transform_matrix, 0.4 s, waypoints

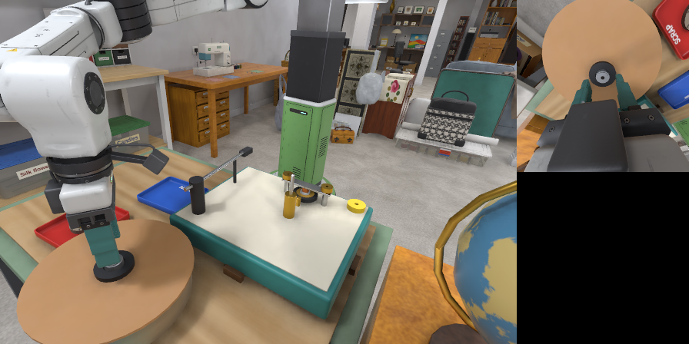R 892 255 911, 0 0 -100, -42 -91 0, 46. Base. Camera 981 618 1208, -67 -57 -47, -66 75 4
matrix: 0.909 -0.417 -0.003 0.892 -0.417 -0.909 0.000 0.255 -0.003 0.001 -1.000 0.911; gripper: 0.046
base: 0.000 0.000 0.000

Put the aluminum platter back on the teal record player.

matrix: 0.908 -0.418 -0.002 0.891 -0.418 -0.908 0.000 0.256 -0.002 0.000 -1.000 0.883
